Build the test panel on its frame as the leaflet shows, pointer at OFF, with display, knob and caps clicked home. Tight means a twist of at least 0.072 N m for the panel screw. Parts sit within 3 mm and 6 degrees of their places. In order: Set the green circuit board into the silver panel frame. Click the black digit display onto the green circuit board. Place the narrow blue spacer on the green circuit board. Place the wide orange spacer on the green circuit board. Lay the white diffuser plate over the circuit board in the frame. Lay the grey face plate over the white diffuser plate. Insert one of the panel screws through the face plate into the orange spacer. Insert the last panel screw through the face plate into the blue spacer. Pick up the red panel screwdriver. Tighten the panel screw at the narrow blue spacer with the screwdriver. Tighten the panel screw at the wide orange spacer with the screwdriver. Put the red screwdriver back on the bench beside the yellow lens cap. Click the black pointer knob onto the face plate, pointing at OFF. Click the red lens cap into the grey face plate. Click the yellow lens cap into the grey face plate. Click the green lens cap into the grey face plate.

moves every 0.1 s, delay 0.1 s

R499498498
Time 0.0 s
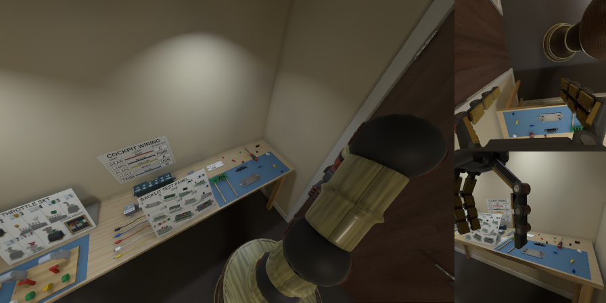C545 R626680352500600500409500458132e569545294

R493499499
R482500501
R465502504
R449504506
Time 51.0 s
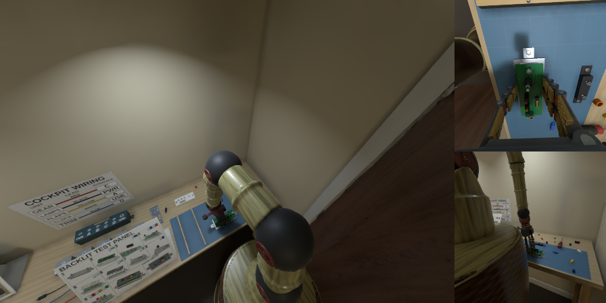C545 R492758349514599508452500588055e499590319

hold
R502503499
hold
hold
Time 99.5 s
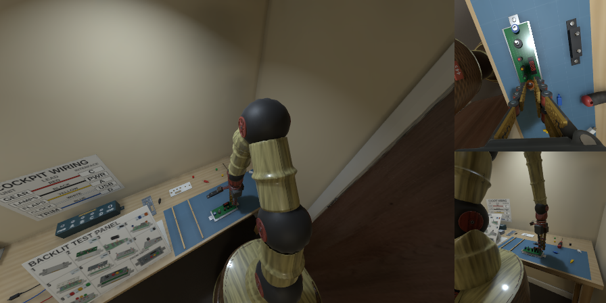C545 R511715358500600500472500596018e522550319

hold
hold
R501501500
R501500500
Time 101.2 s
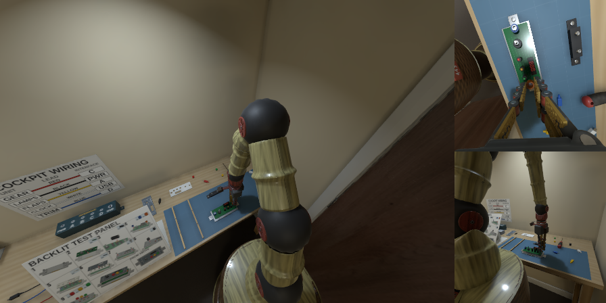C545 R511716358500600500472500596018e522550319

R501500499
hold
R501500499
hold
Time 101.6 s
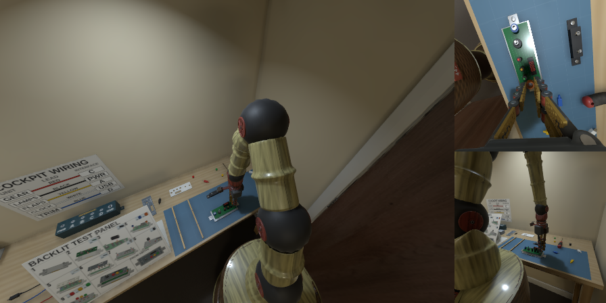C545 R511716358500600500472500596018e522550320

hold
R501503499
R501508499
R501509499
R501507500
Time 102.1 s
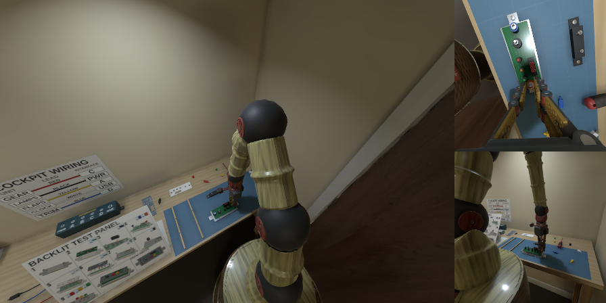C545 R511718358500600500472500596018e521552321

hold
hold
R501501499500500500510
R501501499500500500506
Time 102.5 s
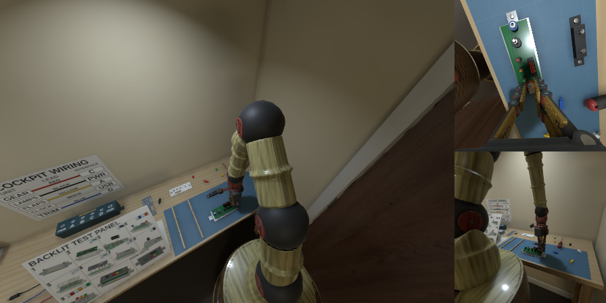C545 R511720359500600500472500596018e521553323

hold
hold
R501497500
R501489499
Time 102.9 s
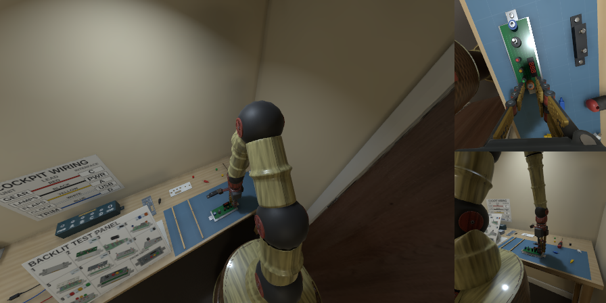C545 R511720358500600500472500596024e521553323

R501481499
R500479499
R500482499
R500490499
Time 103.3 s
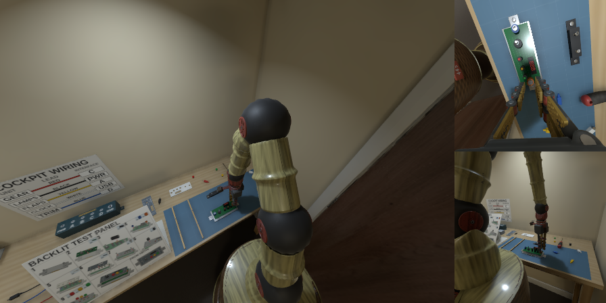C545 R511714358500600500472500596024e522550318

R501496500
hold
hold
hold
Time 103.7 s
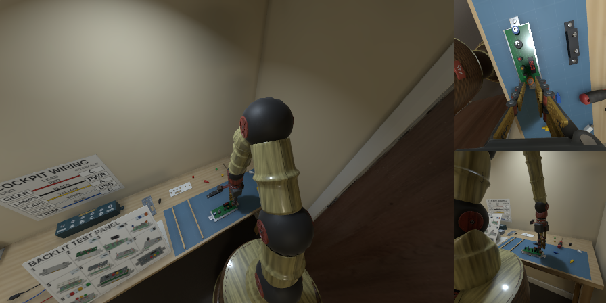C545 R511713358500600500472500596024e522548317

R498488500500500500540
R492480502500500500540
R473480508501499500540
R454489513500497500540
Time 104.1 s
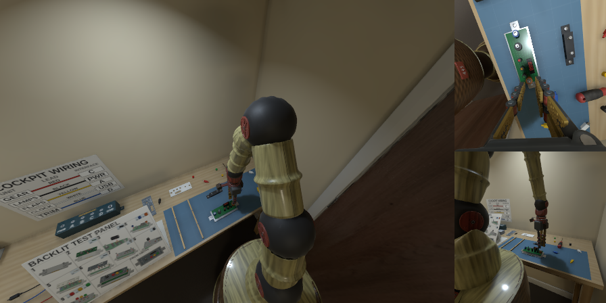C545 R509708359500600500472500596027e522546314

R440496517500496500540
R436499519500496501534
R436499518500496501500
R437498518500496501500
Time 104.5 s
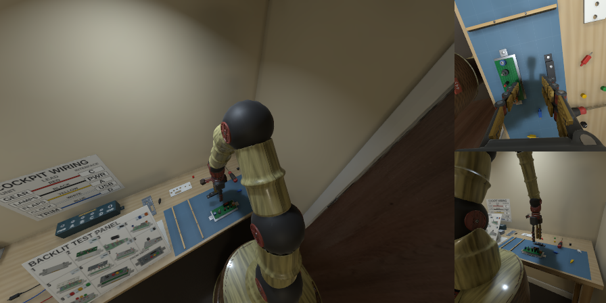C545 R486707366501600500468500595060e512549314

R438498518500496501500
R438499518500496501500
R438499518500496502500
R437499519500496502500
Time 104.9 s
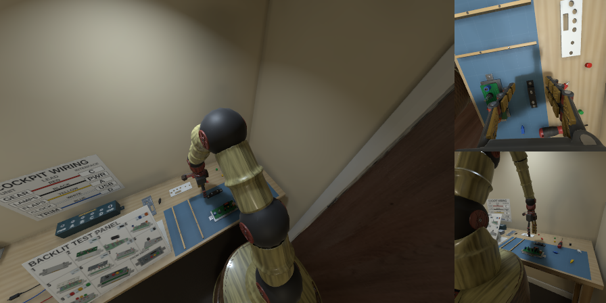C545 R461706373501600500462501593072e499555318

R438499519500496502500
R438498519501496501500
R439499517501497501500
R442500516501497501500
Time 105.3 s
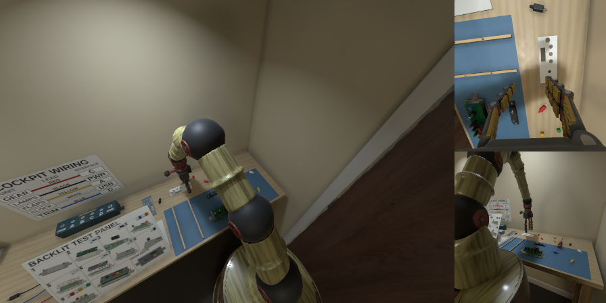C545 R436706381501600500457501590072e487564322

R455508513500497501500
R471516509
R487519504
R497516502501500502500
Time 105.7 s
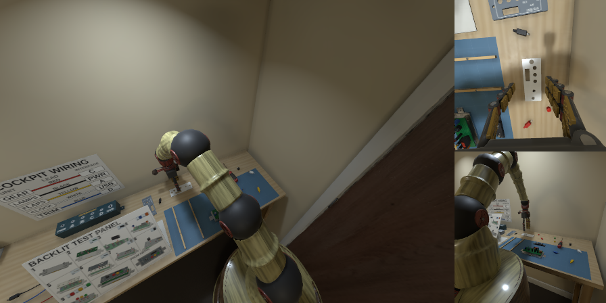C545 R420711386501600499455501589072e477575325

R502508500
hold
hold
hold
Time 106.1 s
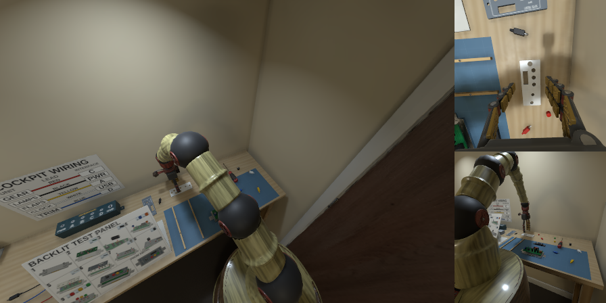C545 R419714386500600500455500589072e475578327

R501499500
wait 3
R502498500
hold
hold
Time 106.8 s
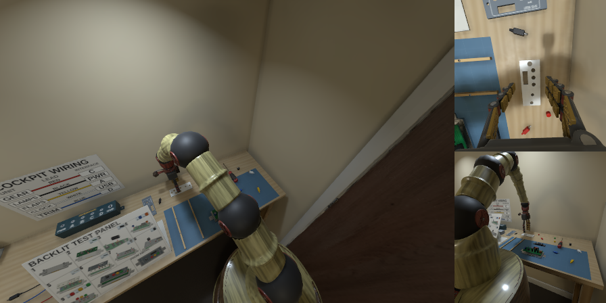C545 R419715386500600500455500589072e475578327

hold
R501506499500499500500
R501514500
R502520500
R501519501
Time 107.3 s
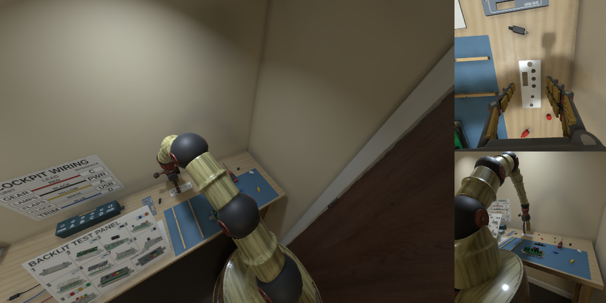C545 R419719387500600500454500589072e474580328

R501516499
R502514499
R502509499
R502506499
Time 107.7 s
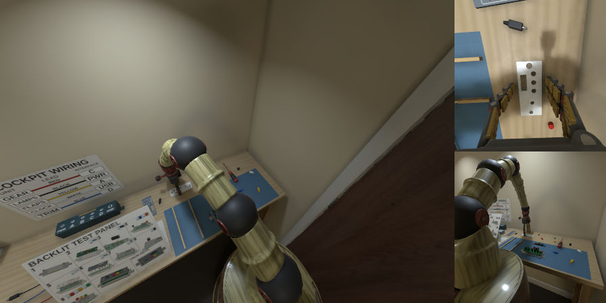C545 R419726387500600500454500589072e473585330

R501502499
hold
hold
R501500499500500500490
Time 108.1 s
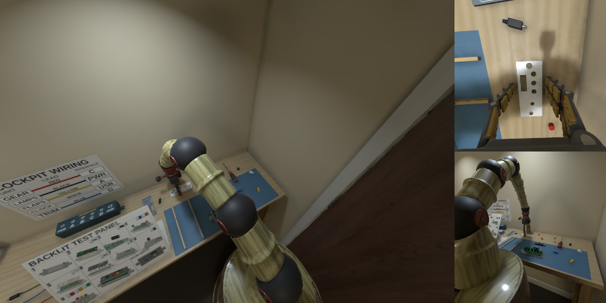C545 R419726387500600500454500589072e472586330

R501498499500500500490
R501497499500500500490
hold
hold
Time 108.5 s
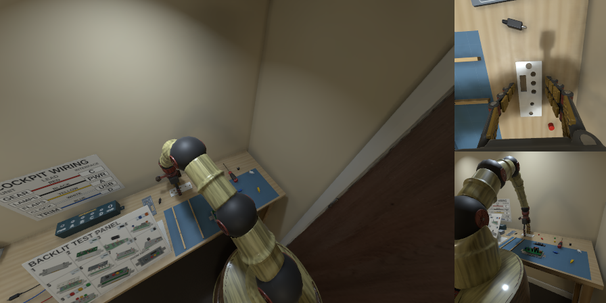C545 R419726387500600500454500589069e473585330

R502498499500500500481
hold
hold
hold
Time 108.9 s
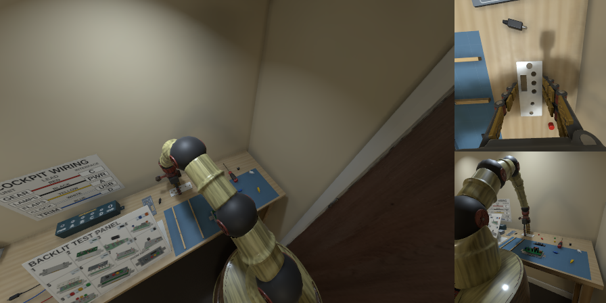C545 R419726387500600500454500589057e473585330

hold
hold
R502488499
R502475499
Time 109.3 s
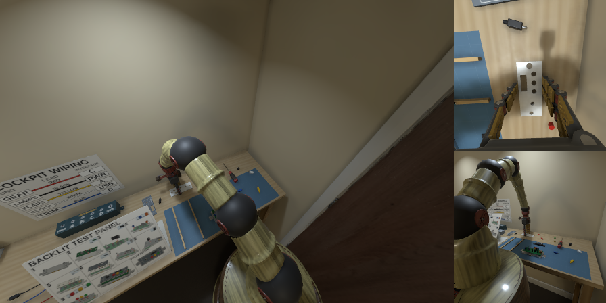C545 R419726387500600500454500589056e473585330

R502460500500499501500
R505454498500495500500
R517460494500481500500
R531472489499465499500
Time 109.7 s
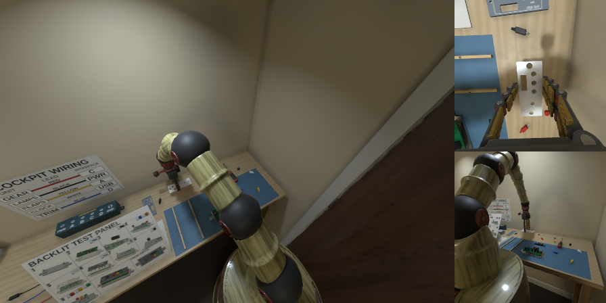C545 R420711386499600501450499586056e476577326

R542487485499453500500
R545494485499449500500
R548498484500448499500
R547498484500447499500
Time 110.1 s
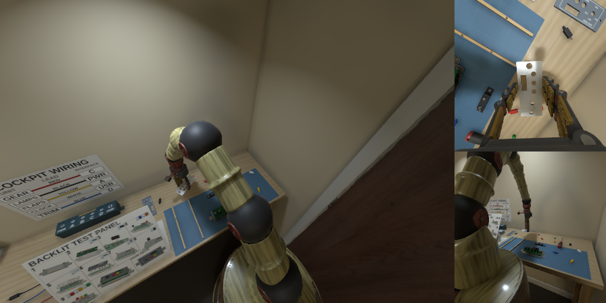C545 R436707381499600500408499539056e485566322

R547498483500447499500
R546498483500447499500
R547498484500447499500
R547498484500447500500
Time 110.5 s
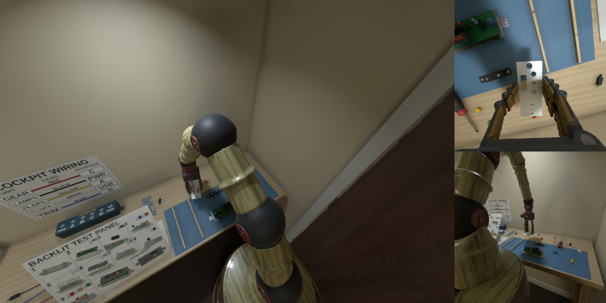C545 R454707374499600500406500467056e494559319

R547498484500447500500
R547498483500447499500
R546498483500446499500
R546499484500447499500
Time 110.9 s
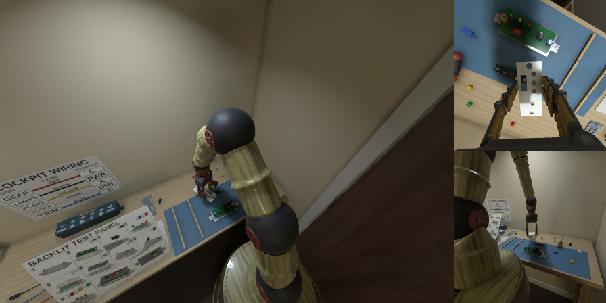C545 R472707368499600500452500412056e503553315

R546498484500447500500
R545499484500449500500
R540500486500454499500
R532503489500463499500
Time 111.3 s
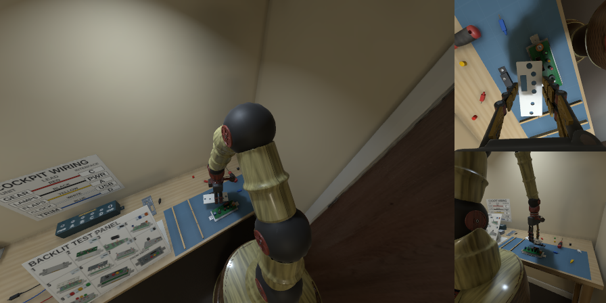C545 R489707361499600500522500402056e513549312

R520508493500477499500
R509511497500489500500
R502508498
R500502500
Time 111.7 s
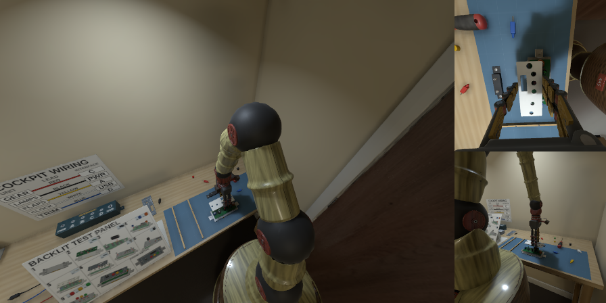C545 R496711359500600500549500413056e516549313

R501498499
hold
hold
hold
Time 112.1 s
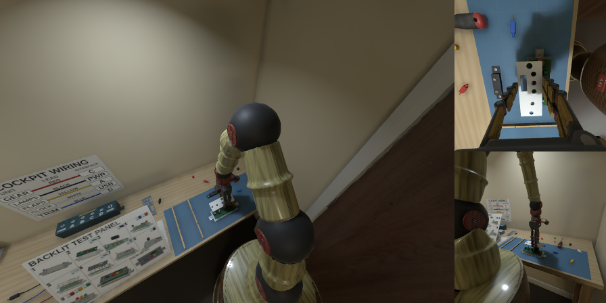C545 R496711359500600500549500413056e516549313

hold
hold
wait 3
R504499494
R508499488
